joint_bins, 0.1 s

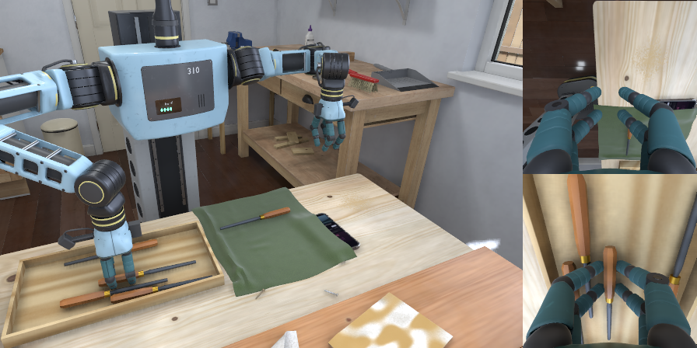R joints 102 68 -121 118 -96 70 61, 403 -281 21, 0 0 -100, -98 19 0, 12, tips 19 -14 131, 19 14 131, -19 13 131, -19 -14 131. L joints 118 94 -110 132 -86 97 29, 336 343 152, 0 0 -100, 99 -17 0, 22, tips 19 19 131, 19 -19 131, -19 -19 131, -19 19 131. Torso joints 600. Base. Camera 1027 -365 561, -73 50 -47, 56 83 1

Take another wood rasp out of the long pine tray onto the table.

130 129 129 129 130 131 127 0 128 128 128 128 128 128 128 128 128 128 128 128 128 128 128 128 128 128 128 52 128 128 128 128 128 128 128 128 128 128 128 128 128 128 128 128
